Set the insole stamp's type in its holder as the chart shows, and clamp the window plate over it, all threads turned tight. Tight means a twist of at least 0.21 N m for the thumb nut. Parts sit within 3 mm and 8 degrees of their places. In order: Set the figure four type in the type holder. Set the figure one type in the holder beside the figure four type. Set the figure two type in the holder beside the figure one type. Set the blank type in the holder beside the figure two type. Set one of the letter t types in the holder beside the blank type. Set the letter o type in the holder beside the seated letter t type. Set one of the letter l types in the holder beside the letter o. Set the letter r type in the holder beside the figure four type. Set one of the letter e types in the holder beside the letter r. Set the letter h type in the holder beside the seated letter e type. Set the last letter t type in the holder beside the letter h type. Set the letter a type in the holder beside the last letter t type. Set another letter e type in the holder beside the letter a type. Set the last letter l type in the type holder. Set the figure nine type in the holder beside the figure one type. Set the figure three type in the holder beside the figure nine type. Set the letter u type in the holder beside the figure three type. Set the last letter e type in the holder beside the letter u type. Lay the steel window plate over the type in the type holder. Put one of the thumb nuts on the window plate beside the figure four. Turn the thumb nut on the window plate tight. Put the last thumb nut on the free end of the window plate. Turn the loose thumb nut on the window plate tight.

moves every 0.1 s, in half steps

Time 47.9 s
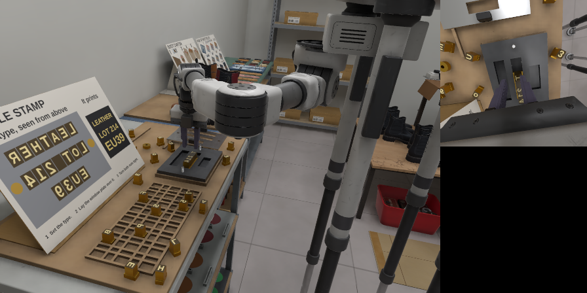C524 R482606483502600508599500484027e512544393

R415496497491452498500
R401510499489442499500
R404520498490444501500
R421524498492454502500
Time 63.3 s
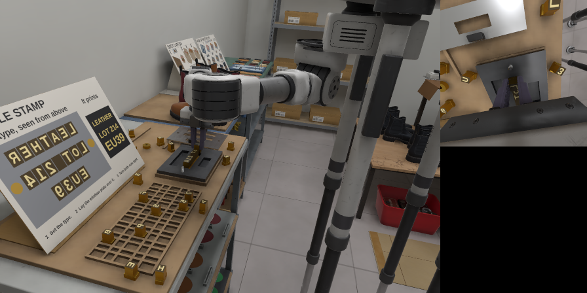C524 R488612492499600500597501475017e501543403

R499504498
R501504498
hold
R498502499
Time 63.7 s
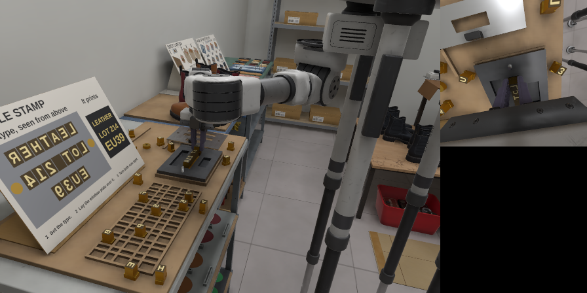C524 R489613491499600500597501475017e502543402

R496504499
R500506500
R502508499
R501510498
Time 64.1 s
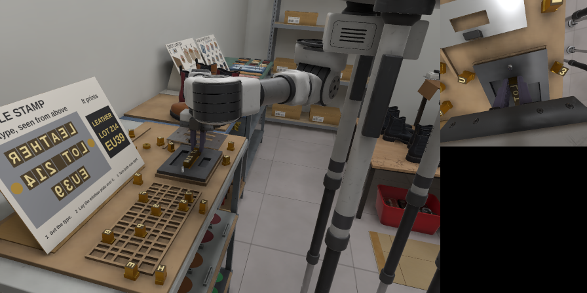C524 R488614491499600500597501475017e502544402

R499508496
R499504498
hold
hold
R500500500500500500510
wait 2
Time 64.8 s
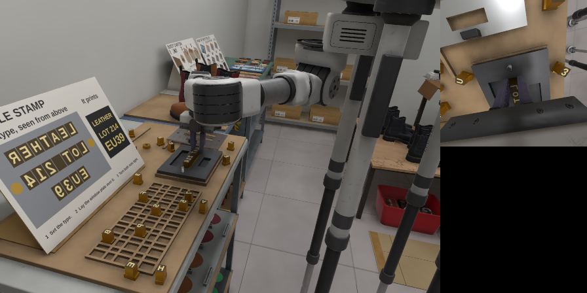C524 R488615491499600500597501475017e502544402

hold
hold
hold
R500498500
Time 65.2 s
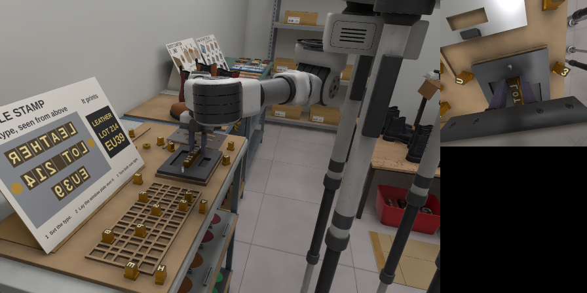C524 R488615491499600500597501475027e502544402

R500484500e503500495
R498470499
R485460500498500499500
R465456501496498499503
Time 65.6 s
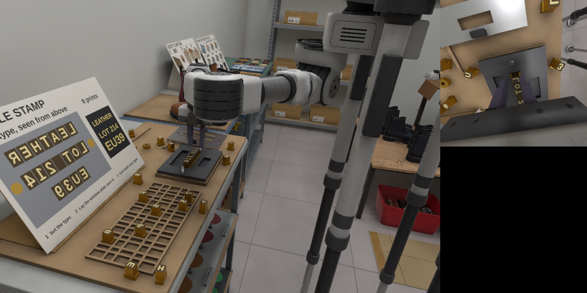C524 R486608491500600499597500475027e502542402

R437470504496496501500
R412488504494494502500
R393496503492492500500
R381500504490492501503
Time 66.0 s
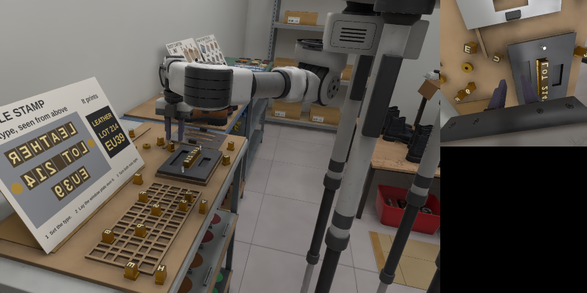C524 R466605492500600494598499480030e497538409

R377502505490492503500
R377502505490492503500
R377506503490492503500
R381514502491492504500
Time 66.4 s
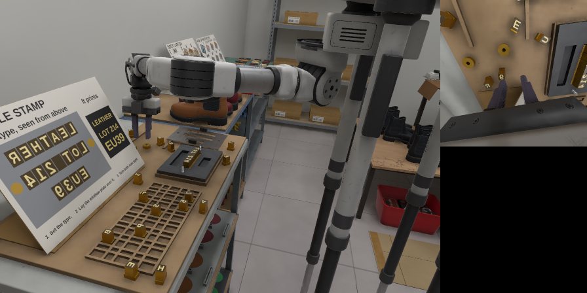C524 R439606493499599487599499486030e488538422

R397522500493492504500
R417524499493494504500
R446520499
R473514499
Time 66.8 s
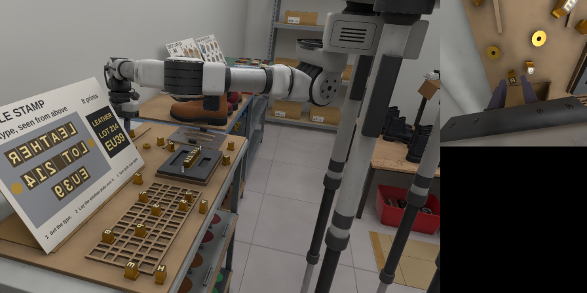C524 R425610493499599483599499489030e483540434

R489506499
hold
hold
R500502500
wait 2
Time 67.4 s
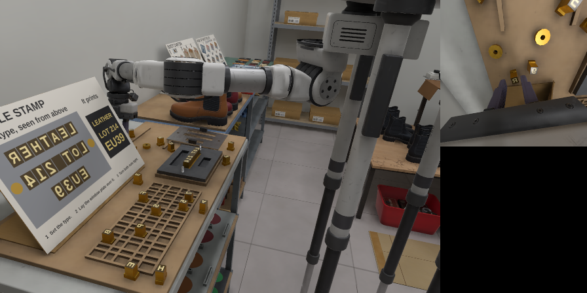C524 R423611493498599483599500489030e483541435

hold
R499508498500496500500
R501518496500494500500
R500526494500492500500
R500530492500492500500
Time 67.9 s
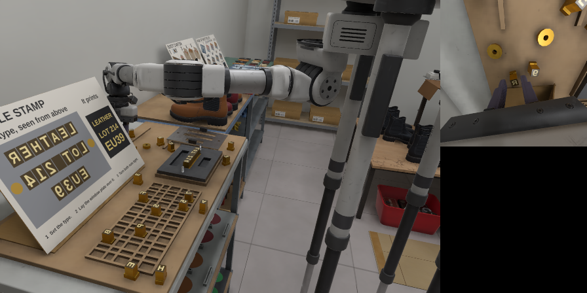C524 R423614492499599483600500493030e483543434

R500524494500494500500e499522498
R499514496500496500470e498518501
R499506498e498508501
Re499498502
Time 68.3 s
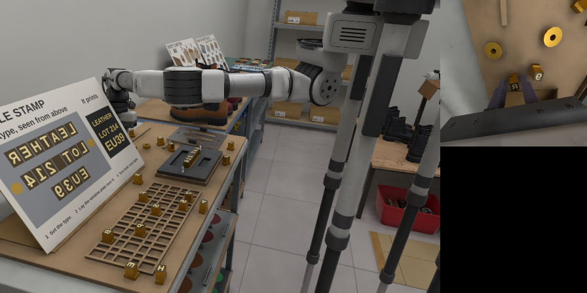C524 R423617491499599483600500497030e483546434

hold
hold
hold
R500498500
R501484504
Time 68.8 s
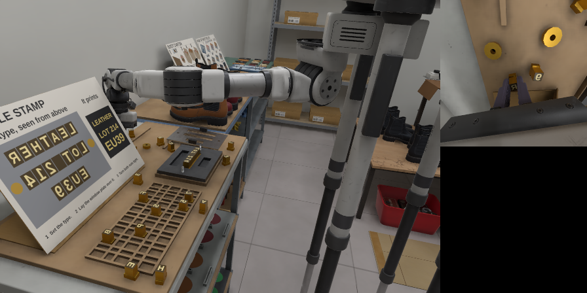C524 R423618491499599483600500497015e483546434

R503466505500498500500
R515446509500492500500
R532438510500484500500
R556450510502470501500
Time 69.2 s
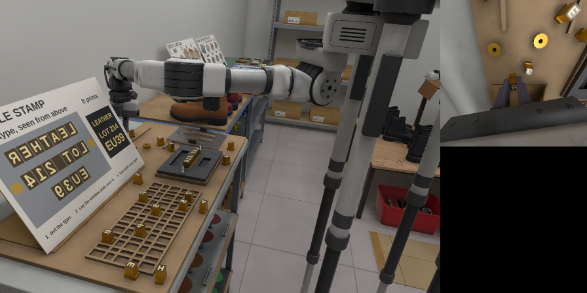C524 R427607493500599483600500503015e483540433

R580470506502458501500
R600486505502450499500
R613496504504444499500
R618500502504442499500
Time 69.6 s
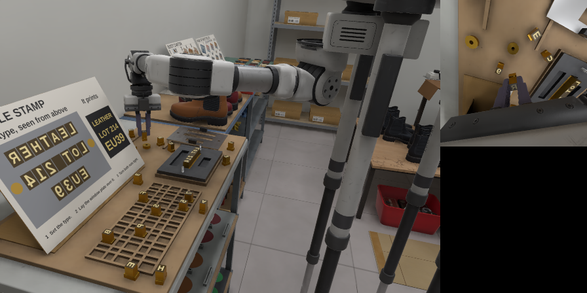C524 R447603494504599486593501538015e488537423

R618500502502440499500
R618500502499440498500
R618498502499440496500
R616498503499440496500
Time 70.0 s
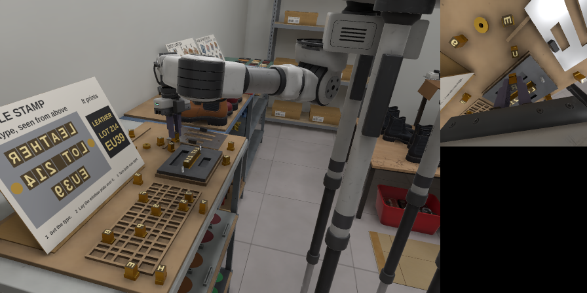C524 R470603494509599490571501570015e493536414

R615502503499442496500
R604512502499448496500e518508475
R587520502499456496500
R563528502499468496500
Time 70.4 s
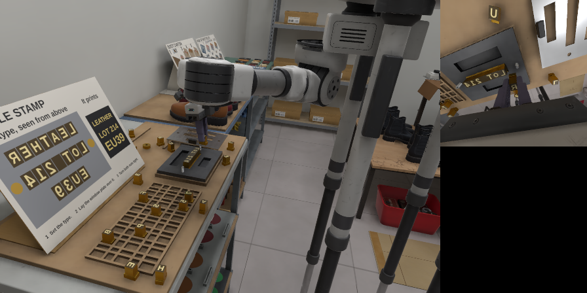C524 R495606494515599495534500594015e497536408

R540532502499480498500
R519526501
R506514500
R498506501
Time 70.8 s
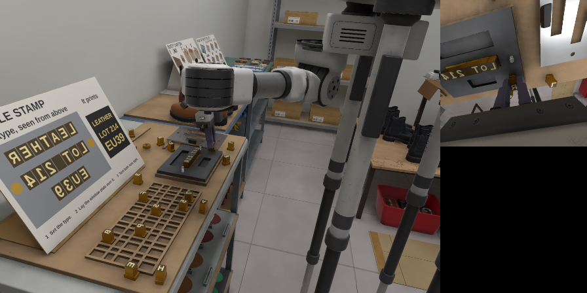C524 R500611494516599496526500597015e497539408

hold
R500500500
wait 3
R500502500
R500504500
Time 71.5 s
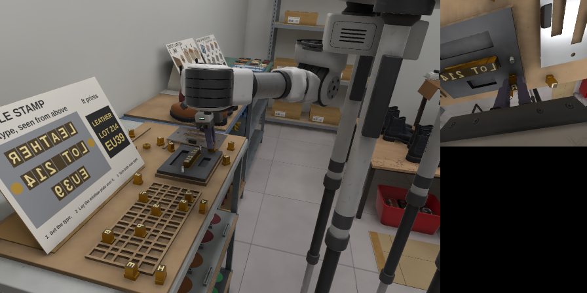C524 R500611494516599496526500597015e497539408

R500506500
R500506500
R500506500
R500506500
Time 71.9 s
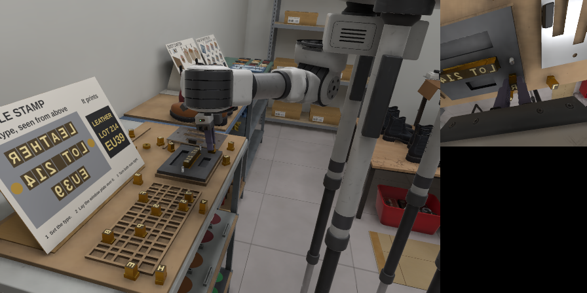C524 R500613494516599496526500597015e497539408

R500500500
hold
hold
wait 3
R500500500500500500514
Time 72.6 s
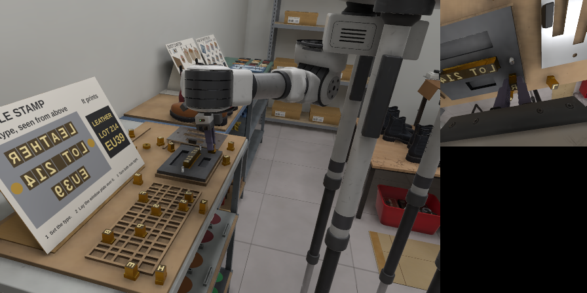C524 R500613494516599496526500597015e497539408

hold
hold
hold
R498498501
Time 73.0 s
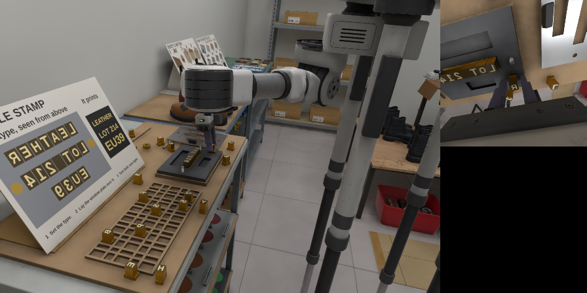C524 R500613494516599496526500597029e497539408

R498490501
R496480501
R496470501500506500500
R496466501502516499500
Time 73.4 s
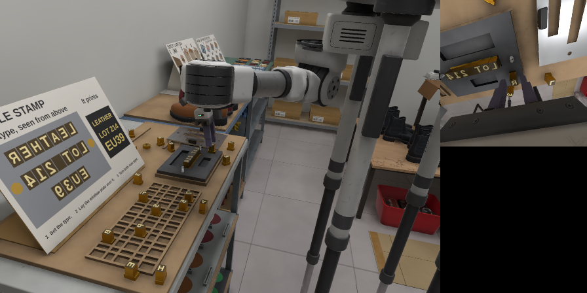C524 R499609495516599496527500596029e497537408

R498474501506534500500
R498482501509552504500
R502488501512570505500
R503490503512584507500
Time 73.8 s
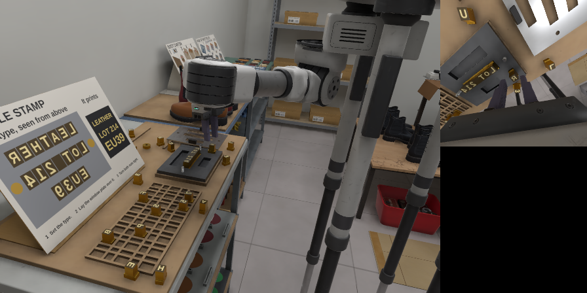C524 R499604495511599497567495574029e498536407

R504490501512592507500
R504492501510594508500e504512493
R504498501508594508500e503516495
R502506501506588507500
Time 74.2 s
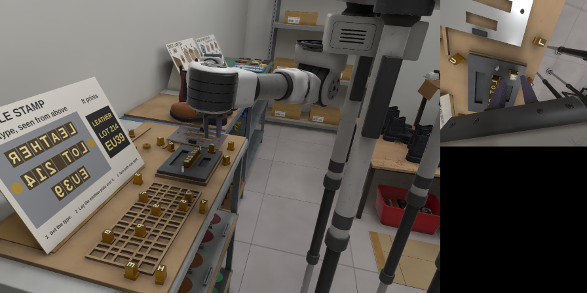C524 R500603495503600498599497513029e499539406

R502512501505574505500
R502514501503556505500
R502512501501534504500
R501508502501518502500
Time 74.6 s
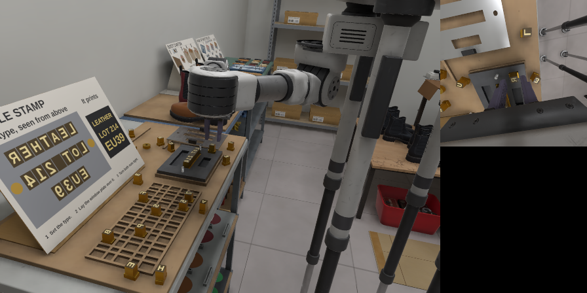C524 R501605496500600499597500477029e499541406

hold
hold
hold
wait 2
R502508499
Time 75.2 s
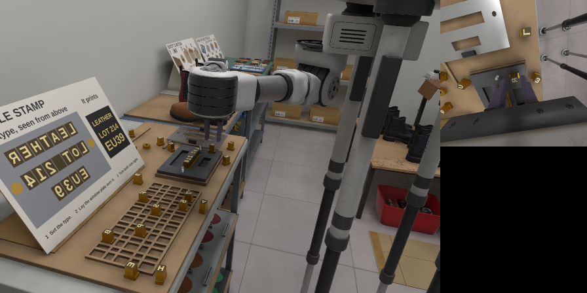C524 R501606496500600500597500475029e499541406

R502518499
R500528500
R500530500
R500524500
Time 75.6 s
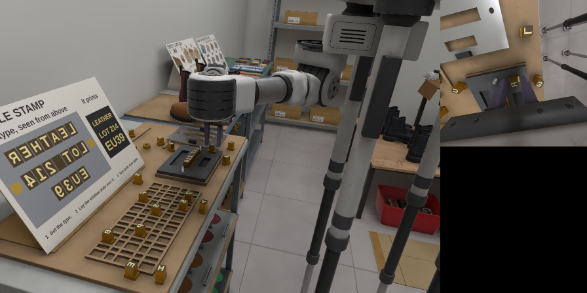C524 R501610496500600500597500475029e499543406

R500514500502502499471
R500506500
R500502500500500500500
hold
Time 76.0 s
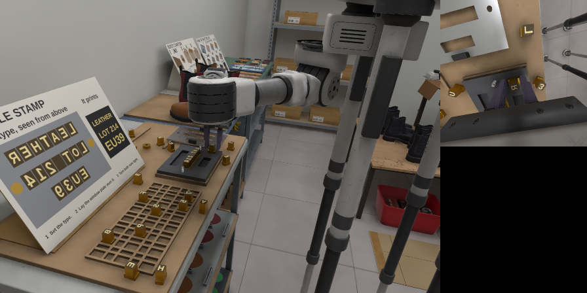C524 R501613496500600500597500475027e499545405

hold
hold
R500496500
R499482498
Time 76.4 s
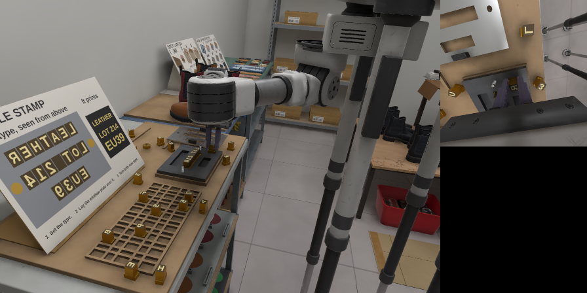C524 R501613496500600500597500475017e499544406

R497464497
R489450488
R474444480e521476478
R453460463e533492467
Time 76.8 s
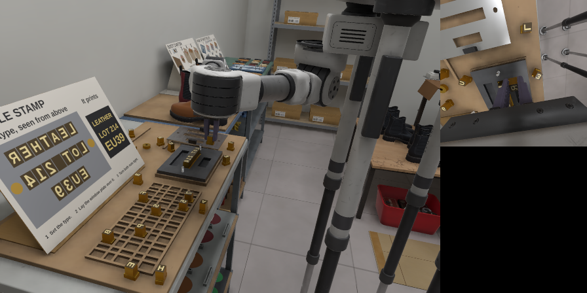C524 R499604494500600500597500475017e502540403

R435486449
R421514436
R418532430
R426540437
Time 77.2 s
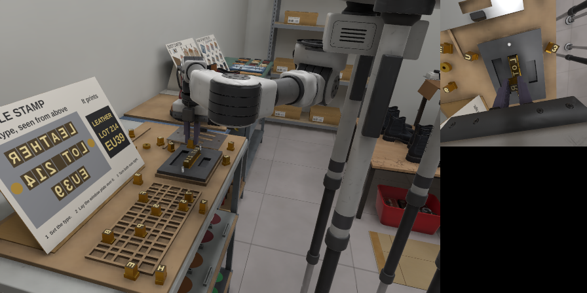C524 R484603482500600500597500475017e511542394

R441542447
R462532466
R481520482
R494508493
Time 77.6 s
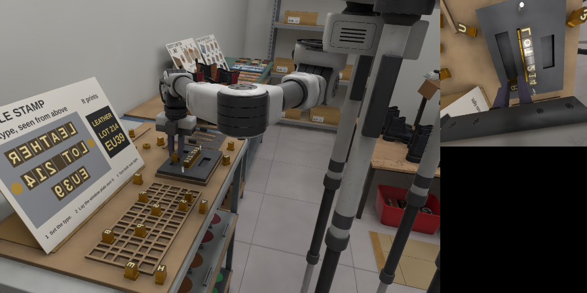C524 R473611472500600500597500475017e514545392

R498502499
hold
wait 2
R500500500
R498502501
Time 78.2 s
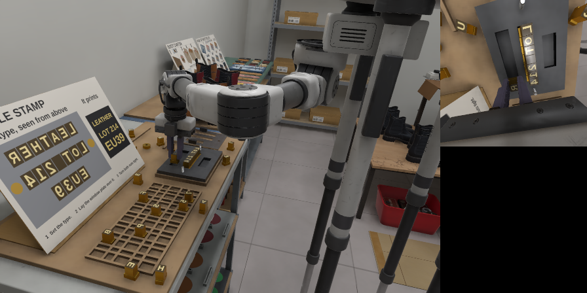C524 R472612472500600500597500475017e514545392

R496504501
R496504501
R500504500
R503504497
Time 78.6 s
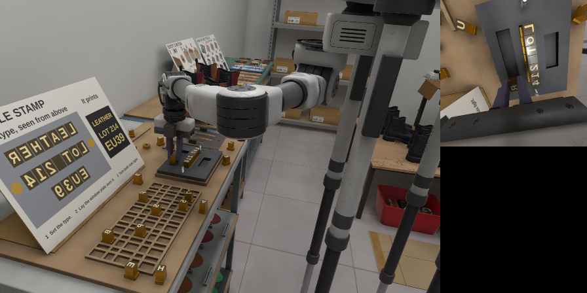C524 R472613472500600500597500475017e513546392

hold
R498502499
R495504497
R499508496
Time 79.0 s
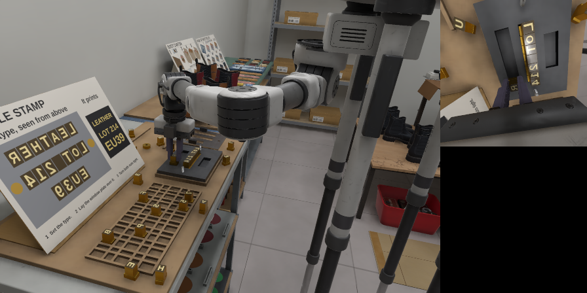C524 R472613471500600500597500475017e514546392

R498512494
R498512494
R499506496
hold
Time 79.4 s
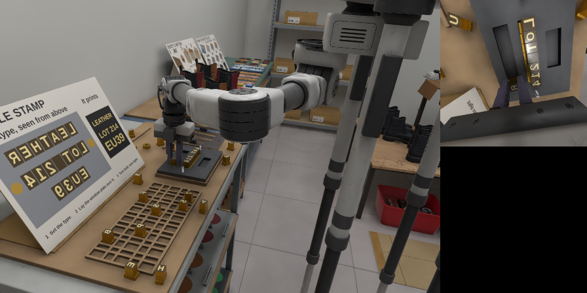C524 R472615471500600500597500474017e514547391

R499502498
hold
hold
R500500500
hold
hold
hold
R500500500500500500510
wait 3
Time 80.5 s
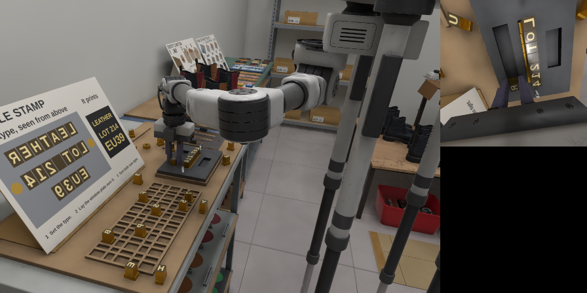C524 R472615471500600500597500475020e514547391

hold
hold
R500496500
R499482498
R498468492
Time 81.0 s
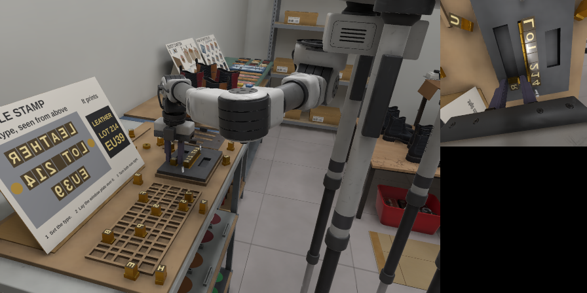C524 R472614471500600500597500475027e515546391

R499458480
R498458461500500500503
R497472433
R495488408500502500500
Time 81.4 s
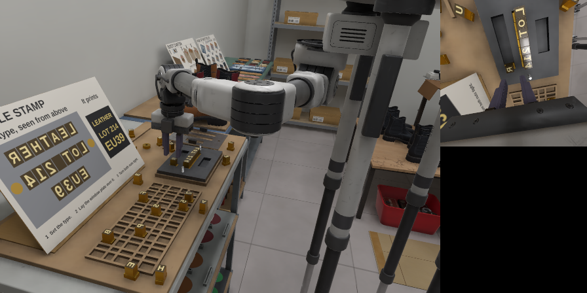C524 R471606464499600500597501474027e522541386

R494498390
R494500382500502500503
R493500378499502498500e579504469
R493500378499504498500e569504478
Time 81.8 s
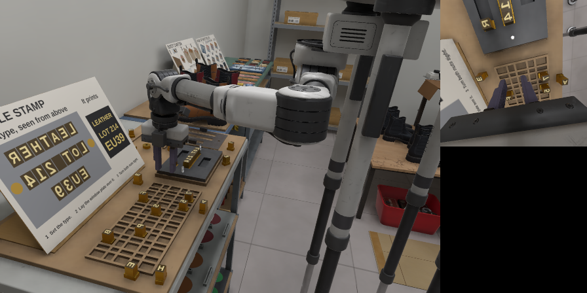C524 R470605436500600500596500473030e539541378

R493500378e565506481
R493500378498502501500
R494500380498502501500
R494502380
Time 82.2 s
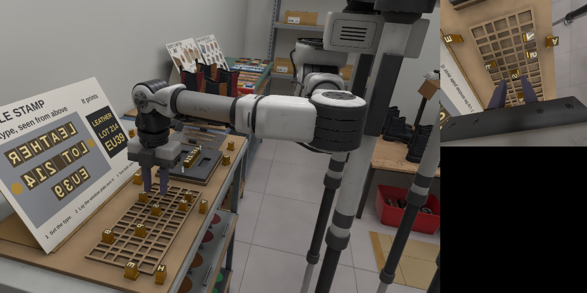C524 R468605410500600500596500471030e552542375

R493500378500502500500
R493502378
R493508378498502501500
R495514386498504501500
